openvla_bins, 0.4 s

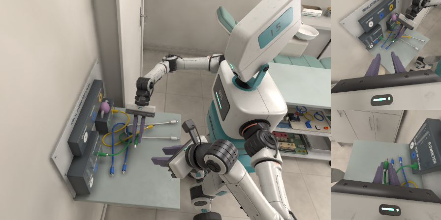R -133 138 1012, -15 98 12, -99 -15 4, 16. L -14 149 707, -54 17 82, 67 -50 54, 40. Base. Camera 996, 10 -67 -74

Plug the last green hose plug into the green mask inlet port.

111 101 143 117 168 170 1 128 128 128 128 128 128 80 128 128 128
